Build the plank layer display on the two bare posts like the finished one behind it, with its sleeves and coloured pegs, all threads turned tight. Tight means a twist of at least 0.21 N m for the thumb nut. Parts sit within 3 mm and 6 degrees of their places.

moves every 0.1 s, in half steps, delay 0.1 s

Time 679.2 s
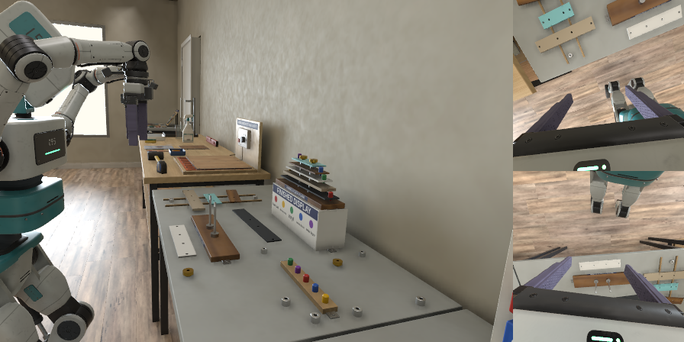C511 R408534519500600500490500599128e364480460 L376539603500600500510500401128e313485640

hold
B502500495
B508500484
B515500468
R503502497 L505502498 B522499454
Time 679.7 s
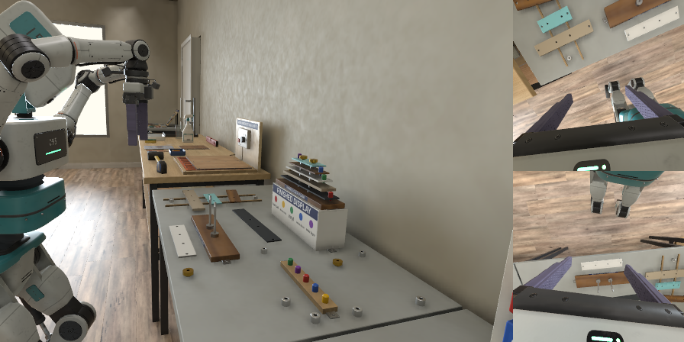C511 R410533516500600500493500600128e364480458 L381539601500600500507500400128e316485640

B527498443
B531498435
R501500498 B532498432
B532498433
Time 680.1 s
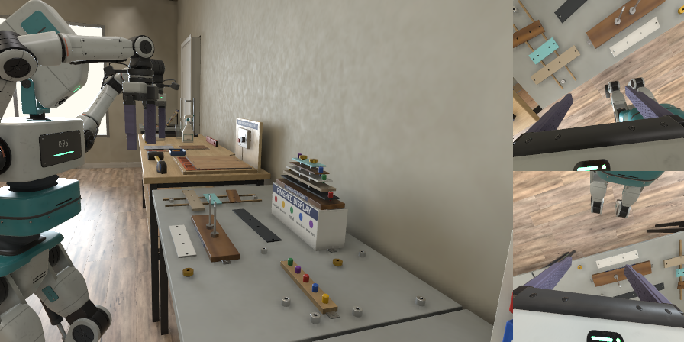C511 R419534495500600500511500599128e363480448 L406539584500600500489500401128e347485635

B529498437
B525499445
B520499457
B513500472
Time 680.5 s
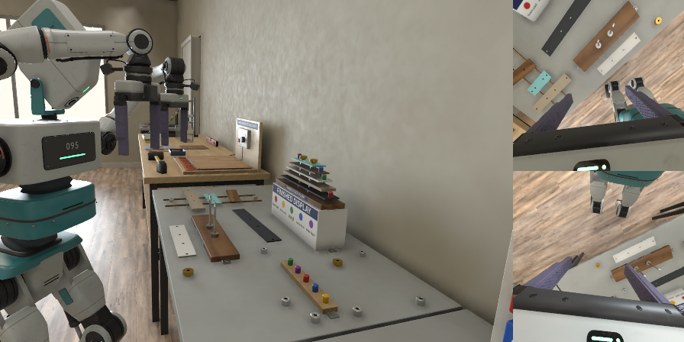C511 R424534473500600501529499596128e360480437 L428539563499600500470500404128e381485624

R499500502 B506500488
R499500504 L497498503 B504500503
B509500516
B518500529
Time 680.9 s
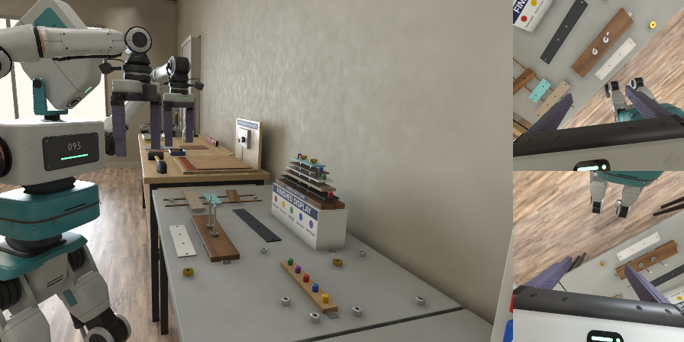C511 R425534470500600500532499595128e360480434 L431539560500600500468500405128e389485620

R506502500 L504502501 B526501541
B533502551
R500500504 B538502559
L501502503 B542502566
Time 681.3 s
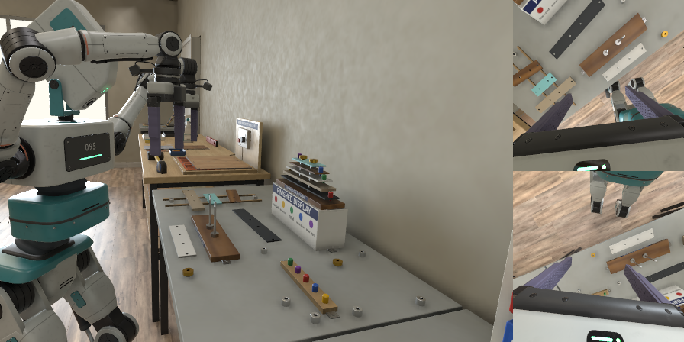C511 R444534481500600500519500598128e381480436 L437539571500600500481500402128e387485624

B545503571
B546503573
B546503573
B545503571
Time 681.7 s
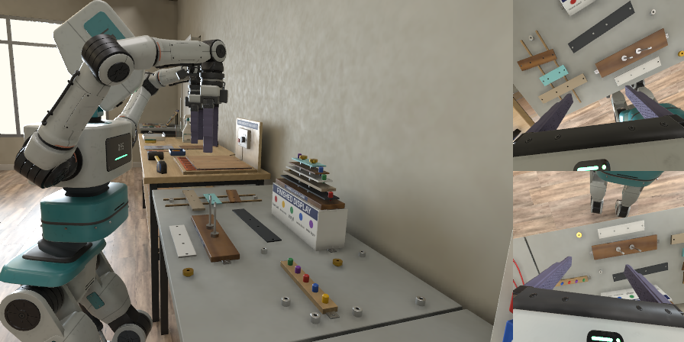C511 R470534503500600500496500600128e417480445 L443539589500600500503500400128e383485630

B542503567
B538503561
B533502552
B526501542
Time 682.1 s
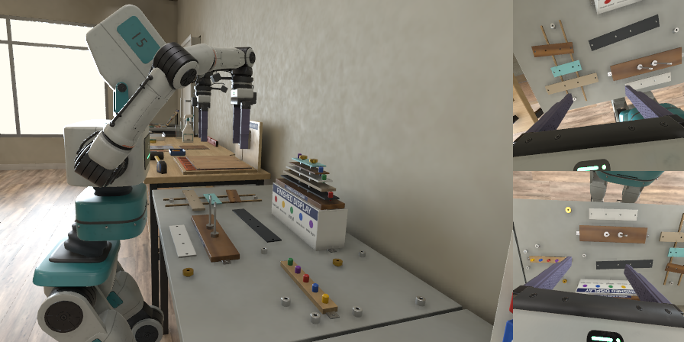C511 R488534528500600500477500597128e450480461 L445539607500600500523500403128e378485635

B518500530
R499498497 L499498497 B511500517
R500498496
L501500498
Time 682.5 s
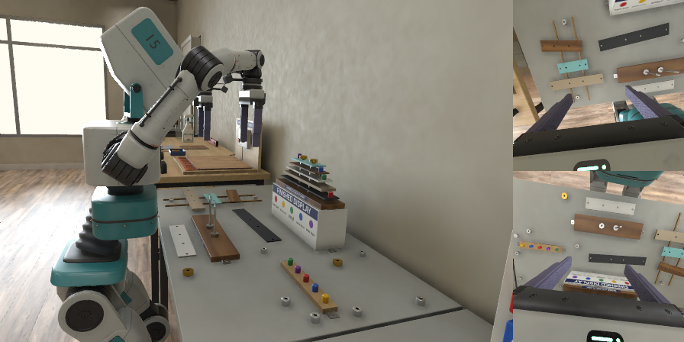C511 R494534539500600500469500595128e464480471 L445539614500600500531500405128e375485637

hold
hold
L502500501
hold
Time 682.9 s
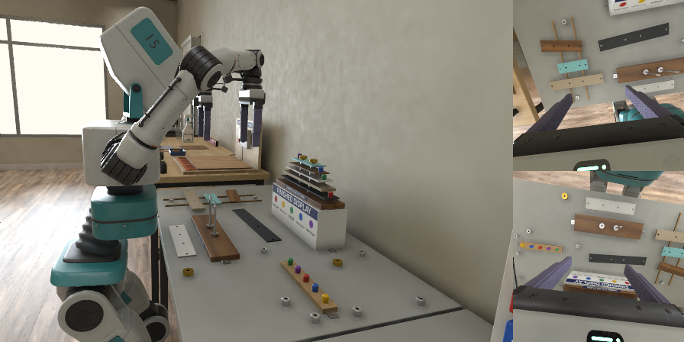C511 R494534538500600500469500595128e464480471 L445539614500600500531500405128e375485636

hold
hold
B499500502
B493500514
B485500529
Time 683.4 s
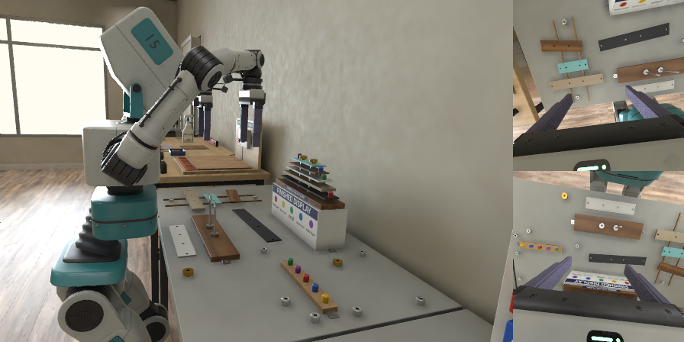C511 R494534539500600500468500595128e464480471 L445539614499600500532500405128e375485636

R495498502 B481499537
B483499532
L500500500 B491500517
R505502498 L504502500
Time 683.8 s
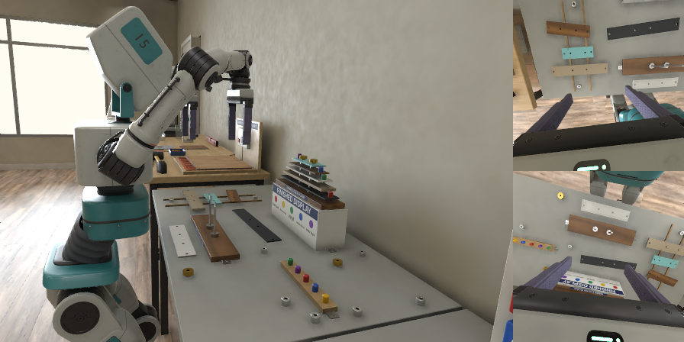C511 R484533547500600500459500591128e462480476 L428539617500600500541500409128e357485632

hold
hold
L498498499
hold
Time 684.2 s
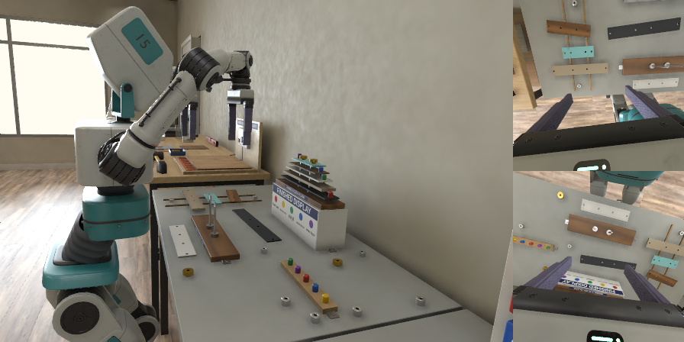C511 R485534547500600500459500591128e462480476 L429539617500600500541500409128e356485632

hold
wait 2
L499502502498496499500
L501506503496490499500
L500508504494486498500
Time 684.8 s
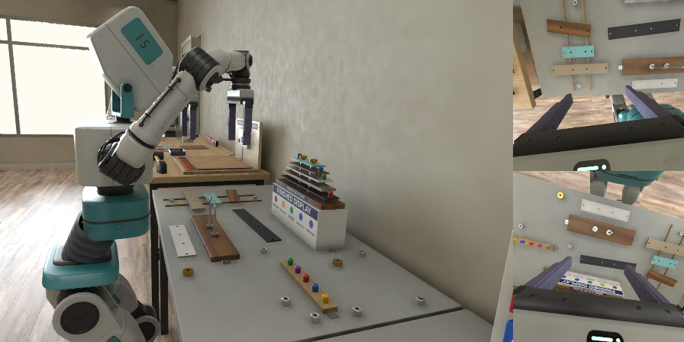C511 R485534547500600500459500591128e462480476 L429540617500600499543499410128e356485632

L502508505493480497500
L502512505491476496500
L503516508490470498500
L503518510487466499500
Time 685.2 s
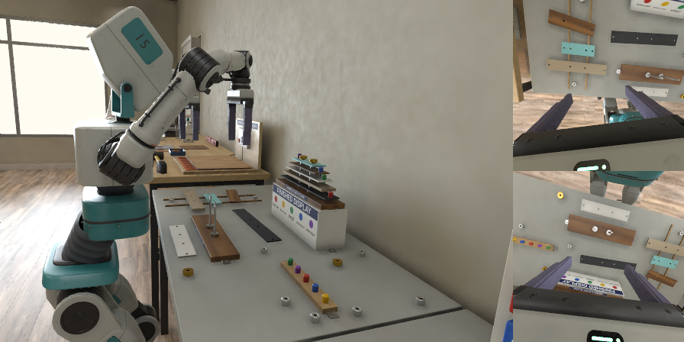C511 R485534547500600500459500591128e462480476 L429542618503600493557492418128e354487634

L503520510484462498500
L503522508482456497500
L505524509479452498500
L507526509478450502500
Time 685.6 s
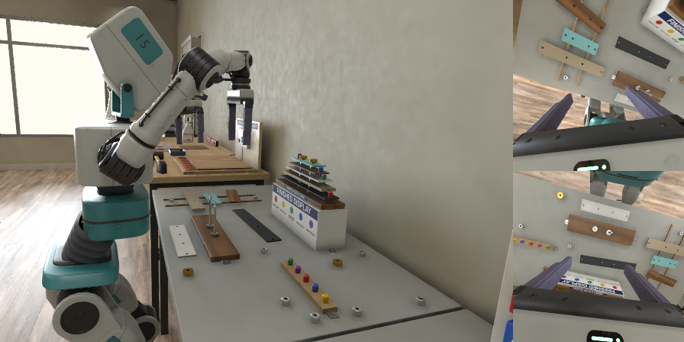C511 R485534547500600500459500591128e462480476 L430547620508598482579483442128e351492637

L507530509475446503500
L510532508473442504500
L510534506469440507500e480544524
L512536503466438510500
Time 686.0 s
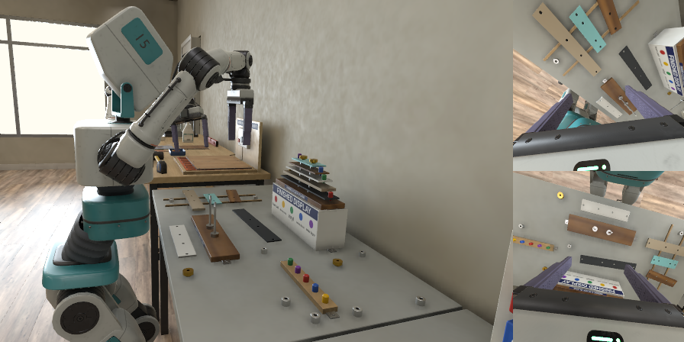C511 R485534547500600500459500591128e462480476 L432553622516593467596478485128e346498641

L513540501462434513500
L513540499459434516500
L515542495456434519500e481558520
L518542492452432524500e481564520
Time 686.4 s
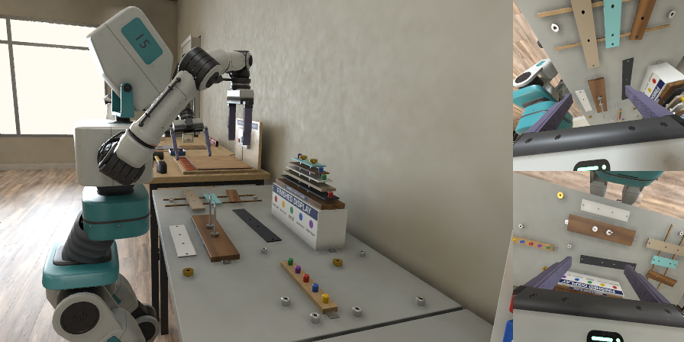C511 R485534547500600500459500591128e462480476 L435562622527583451592493539128e342508645

L520544488448434527500e483562517
L521544485447436530500e488560514
L523546479443438535500e490564513
L525546475439440538500e496564511
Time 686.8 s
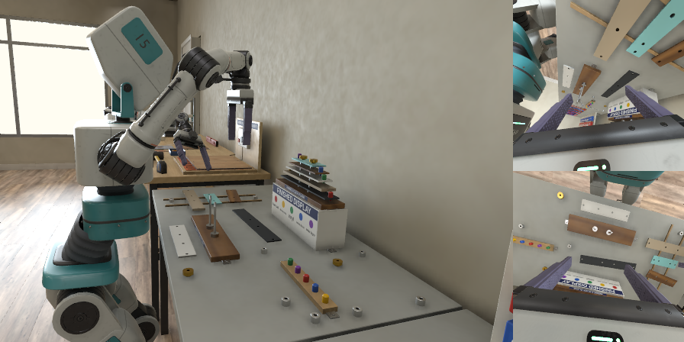C511 R485534547500600500459500591128e462480476 L439572619539567437559534573128e339522649

L527546470438442542500e494568509
L529546466435446545500e501570507
L533550461432450546500e507580505
L540552464439462540500e516598502
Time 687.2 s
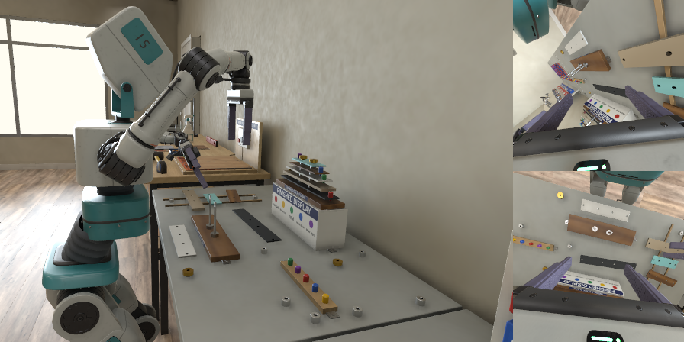C511 R485534547500600500459500591128e462480476 L445583612549548427509580559128e338538652

L543546472463486517500e532602500
L548542478490508492500e550594498
L549540474508522480500e568582497
L551536464515528478500e584570495
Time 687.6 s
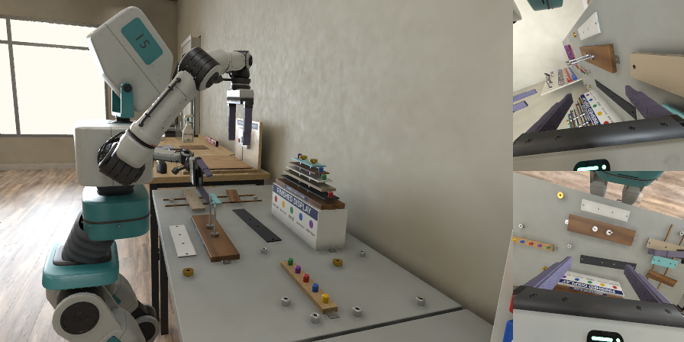C511 R485534547500600500459500591128e461480476 L454592606551535421496592539128e345560652

L555534453518532477500e594556492
L556532445520536478500e603542490
L554528440523538479500e607528485
L553524437527538481500e608510483
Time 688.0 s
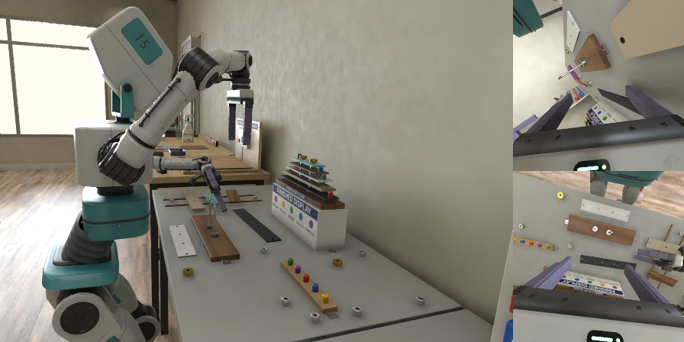C511 R485534547500600500459500591128e461480477 L467600594533539414527584548128e367573650

L549520438529538481500e610496479
L546518439533540483500e607486474
L545518442535540484500e607474469
L542516450536538486500e600464467
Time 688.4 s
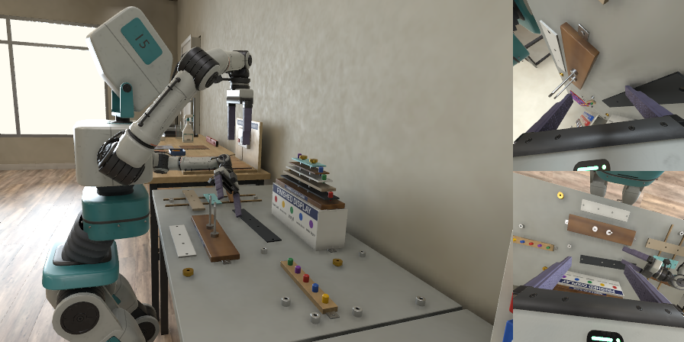C511 R484534547500600500459500591128e461480477 L478604581514555418554566553127e391573645

L538512459538536487500e593458462
L534506468538534487500e583452460
L532500478539532490500e573448458
L531496487540528492500e567444456
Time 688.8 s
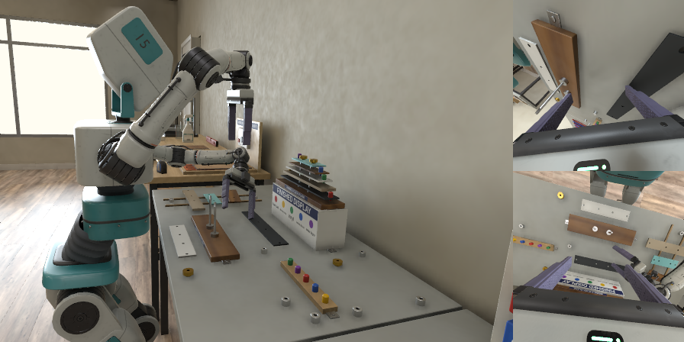C511 R485534547500600500459500591128e461480476 L486606572499576435574544551128e412564636

L530494495540524492500e558442457
L530490501540520492500
L529486507538518491500
L529482509536516491500
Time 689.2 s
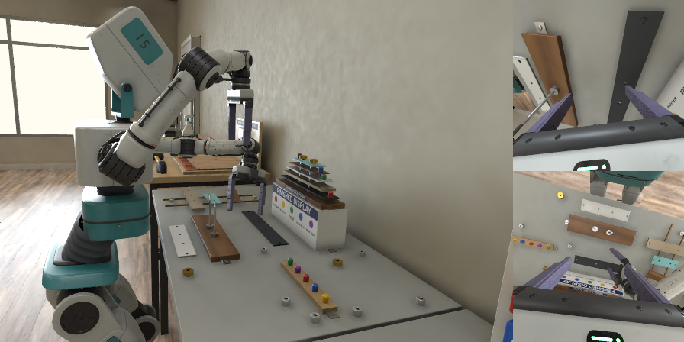C511 R485534547500600500459500591128e461480477 L493605571494592462585524546128e426551626

L525478512533512492500
L523478513531510493500e524454467
L521480513526510495500e517458468
L517480511521508496500
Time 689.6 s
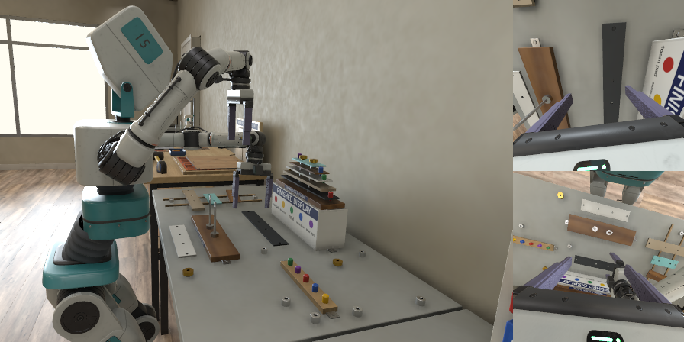C511 R485533547500600500459500591128e462480476 L498600574497599486590508542128e433541618

L513482510519504497500
L510484506514504497500
L507490505508502497500
hold
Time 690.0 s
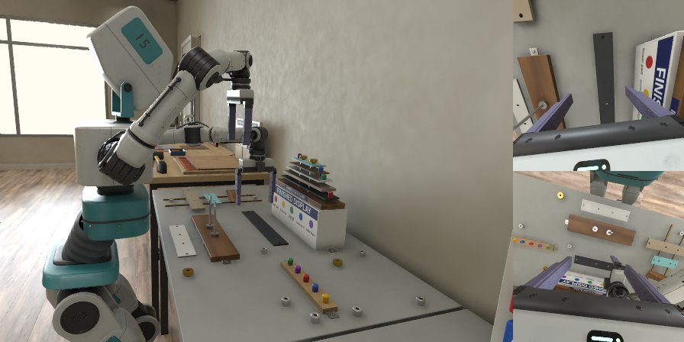C511 R485534547500600500459500591128e462480476 L501596576499600499592501539128e435536612

hold
L500500500500500500500
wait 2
R510500480499512502460 L500522500502500501460
R521500459498524506460 L500542500502500501460
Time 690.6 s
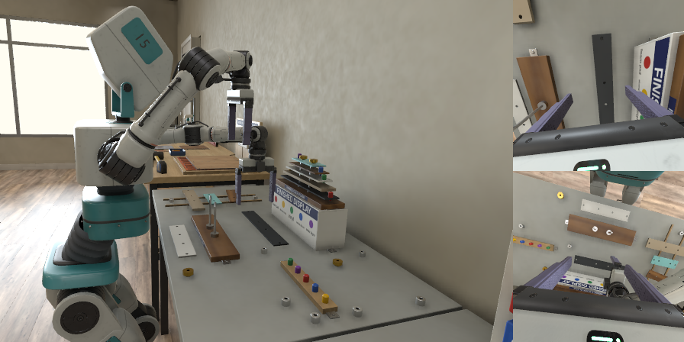C511 R485534547500600500459500591128e462480476 L501596576500600500592500539128e435535612

R529500445497530507460 L503548499500500500460
R532500437499534508460 L502540501500500500460
R532500435499536508460e503504456 L499524502500500500480
R532498435499536508460e498502461
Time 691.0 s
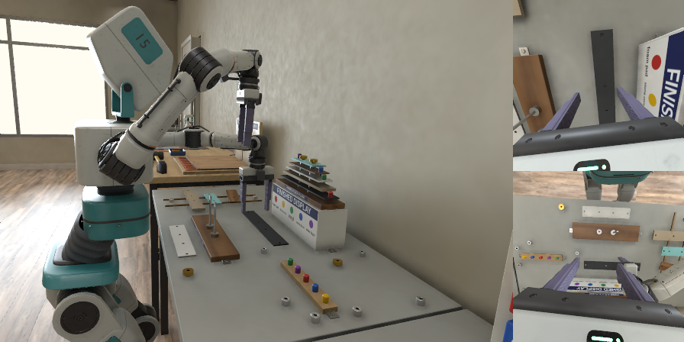C511 R490534535495600500480499598088e464481468 L502606576500600500592500539088e436540612

R530498436499536508467
R532500435499536508500
R534500436500536506500
R533500438500536506500e513522456
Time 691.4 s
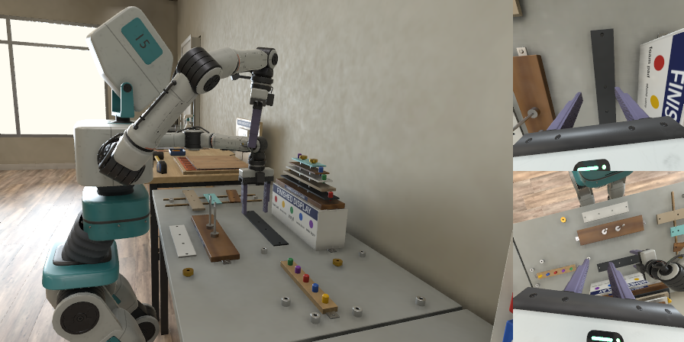C511 R497534521488599502509499600045e464483459 L502606576500600500592500539078e436540612

R533500438501536507500
R533502440501536509500
R533504444501538507500
R535506451501536507500
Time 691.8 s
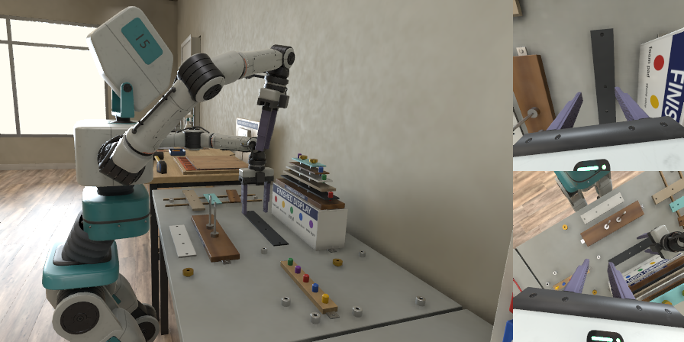C511 R505534507484598507536500593045e467487450 L502606576500600500592500539078e435540612

R537508457503536508500e513526473
R539514462504536506500
R541518467504536506500
R541520473504536506500
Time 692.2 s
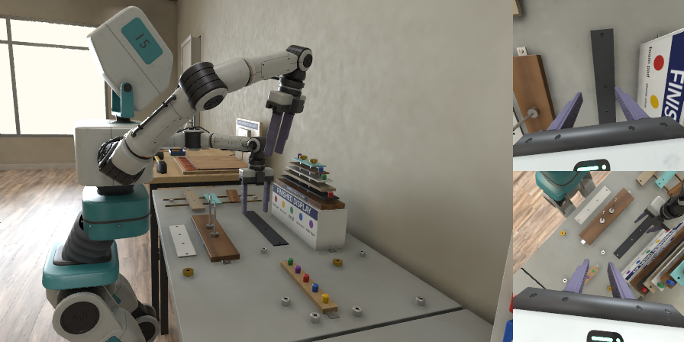C511 R513536497481597515561500579045e469492443 L502606576500600500592500539078e435540612

R542524480507536505500e516530483
R543528485507536505500
R545530490505536504500
R546532497506536502500e515530489
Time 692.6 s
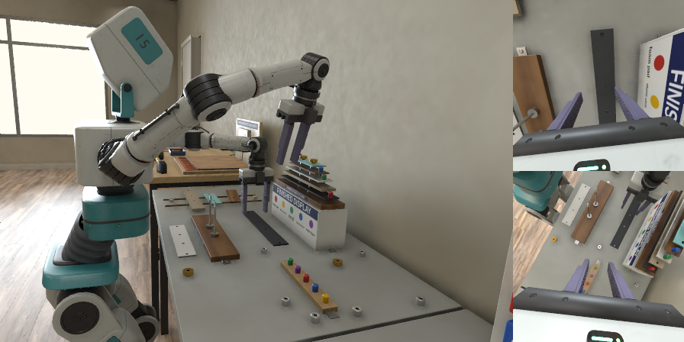C511 R522541492482595524581500559045e472498440 L502606576500600500592500539078e435540612

R549538502507536503500
R552542506507538503500
R551544514508536501500e515530495
R551544518508536501500e515534495
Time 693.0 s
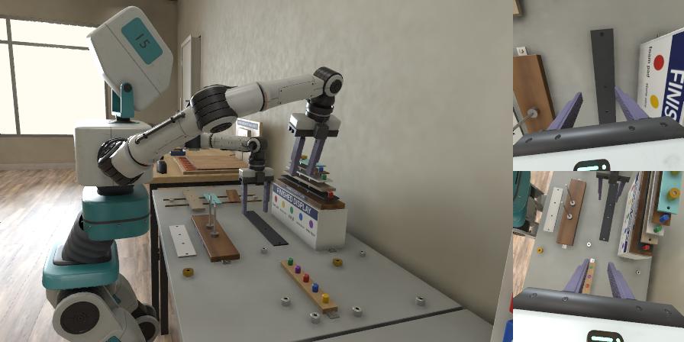C511 R533549492487593533594501534045e476504439 L502606576500600500592500539078e436540612

R553548519508536501500
R554550522509536499500
R554548522507536499500
R554548522507536499500
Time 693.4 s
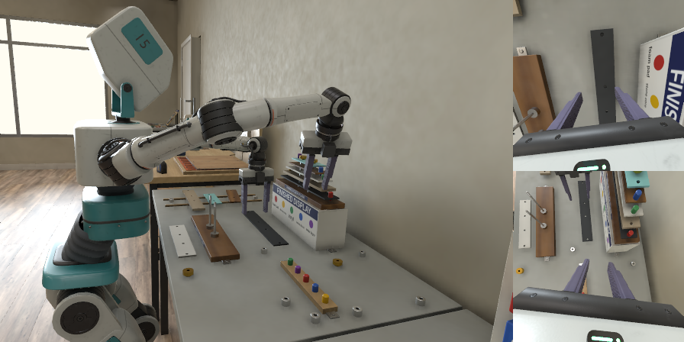C511 R545560497497591542600501507045e479511439 L502606576500600500592500539078e436540612

R556550522510538497500e512528498
R555550520510538497500e512530498
R555548518508536497500
R555548520508536497500
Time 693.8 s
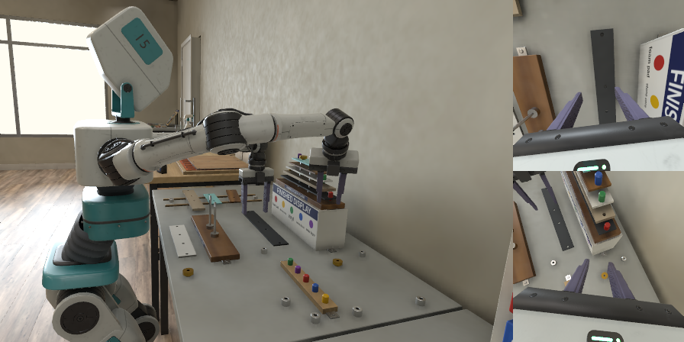C511 R557571501510588546598501478045e482517440 L502606576500600500592500539078e436540612

R555548520508536497500
R555548518507536494500
R558548517507538494500
R556550516507538494500
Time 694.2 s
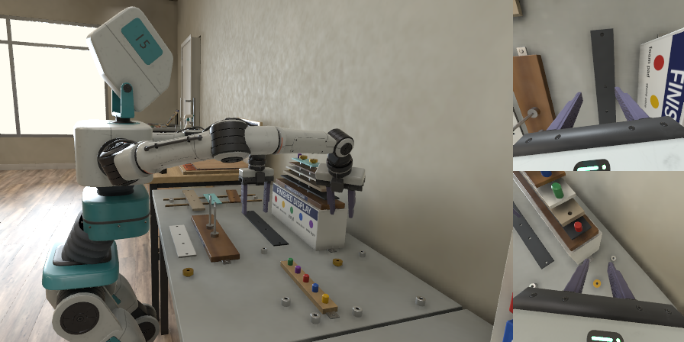C511 R569582505525585546588500452045e485521443 L502606576500600500592500539078e436540612

R556548516507536494500
R556548516507536494500e514528529
R554548515506536491500e515528532
R551546514506534491500e515530534
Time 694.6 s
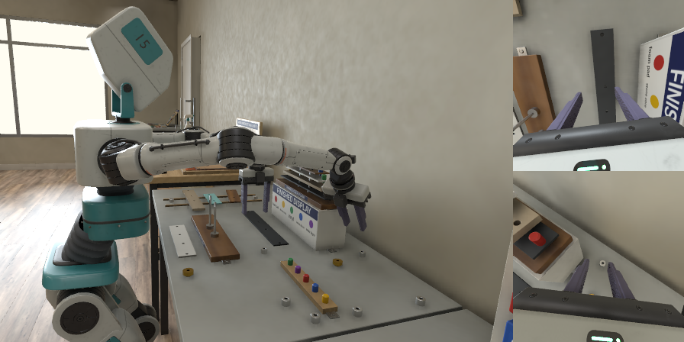C511 R582593509540582541571501429045e488527449 L502606576500600500592500539078e436540612

R535544510502524494500
R519542506501512498500
R510526502501506498500
hold
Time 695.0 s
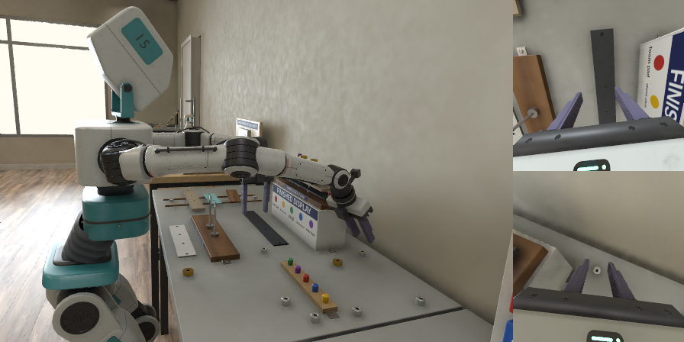C511 R590603511550579535556500417045e490533456 L502606576500600500592500539078e436540612

hold
hold
L522524498500508500500
L538548496500514500500
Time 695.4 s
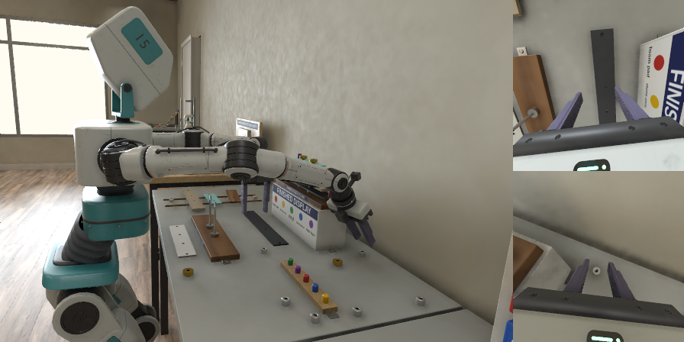C511 R590604511551579534555500417045e490533456 L502606576500600500592500539078e436540612

L527552496500510500500
L511540500
L502528501
L500518500
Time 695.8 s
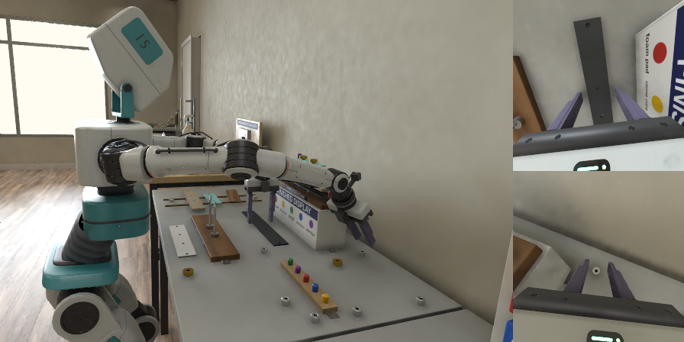C511 R590604511551579534555500417045e490533456 L507616576499600500595501532078e438545605

L500510500
hold
hold
L500502500
L500500500501500498460
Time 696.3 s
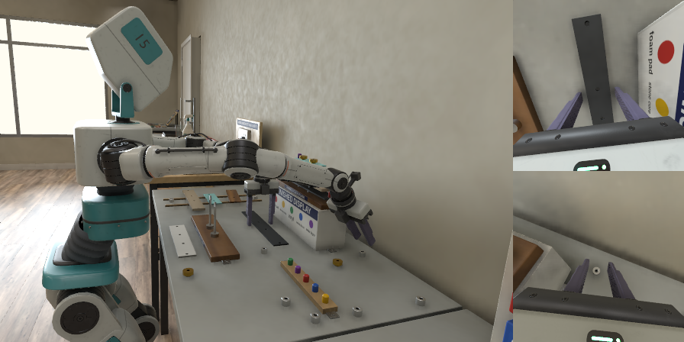C511 R590604511551579534555500417045e490533456 L507618576500600500595500532078e438546605

L500498500501500498460
L500500500500500500460
hold
L500500500500500500460
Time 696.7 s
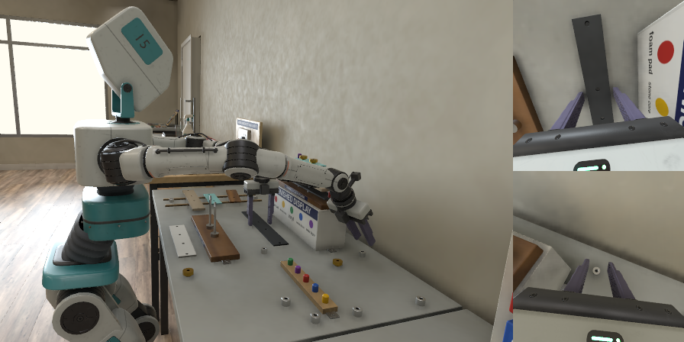C511 R590604511551579534556500417045e490533456 L507618576500600500595500532060e438546606

L500500500500500500490
L500500500500500500490
L500498500500500500490
hold
hold
L500500500
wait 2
L500468500
L499432497
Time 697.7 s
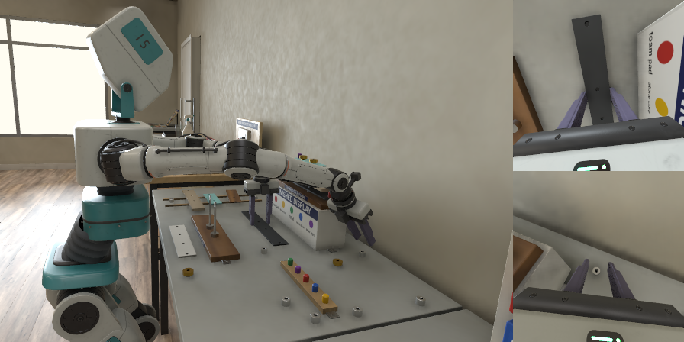C511 R590604511551579534556500417045e490533456 L507618576500600500595500532055e438546606

L497408497
L491400494
L476400484
L461408474
